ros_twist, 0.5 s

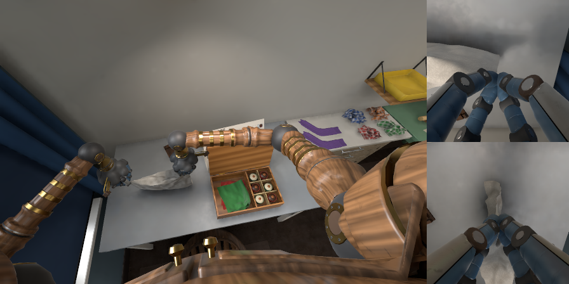R 504 52 248, 0 0 -100, -70 72 0, 0, tips 0 -8 183, 10 1 184, 0 11 180, -12 -2 177. L 497 364 261, 0 0 -100, -70 72 0, 0, tips 0 9 181, 11 0 180, 0 -11 181, -9 -1 183. Base. Camera 107 -11 1076, 55 -11 -83, -19 -98 0

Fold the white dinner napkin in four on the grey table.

right_twist: {linear: {x: -0.064, y: 0.000, z: -0.054}, angular: {x: 0.00, y: 0.00, z: 0.00}}
right_gripper: {position: 0.000}
right_thumb: {thumb_x: 0.000, thumb_y: 0.000, thumb_z: 0.000}
right_index: {index_x: 0.000, index_y: 0.000, index_z: 0.000}
right_middle: {middle_x: 0.000, middle_y: 0.000, middle_z: 0.000}
right_ring: {ring_x: 0.000, ring_y: 0.000, ring_z: 0.000}
left_twist: {linear: {x: -0.060, y: 0.001, z: -0.050}, angular: {x: 0.00, y: 0.00, z: 0.00}}
left_gripper: {position: 0.000}
left_thumb: {thumb_x: 0.000, thumb_y: 0.000, thumb_z: 0.000}
left_index: {index_x: 0.000, index_y: 0.000, index_z: 0.000}
left_middle: {middle_x: 0.000, middle_y: 0.000, middle_z: 0.000}
left_ring: {ring_x: 0.000, ring_y: 0.000, ring_z: 0.000}
cmd_vel: {linear: {x: 0.000, y: 0.000}, angular: {z: 0.000}}
